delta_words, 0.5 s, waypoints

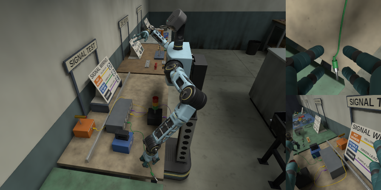R -46 430 1477, -52 16 -84, -81 21 55, 112, tips 19 -66 131, 19 66 131, -19 66 131, -19 -66 131. L 16 882 523, -8 99 13, 91 2 42, 26, tips 19 21 131, 19 -21 131, -19 -22 131, -19 21 131. Base. Camera 973, -1 59 81, 100 3 0

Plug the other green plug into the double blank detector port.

R right 0 L left 1 down 22 near 2 tipaway 2 ccw 3 close 1t500500501i500500500m500500500r500500500 B500500500
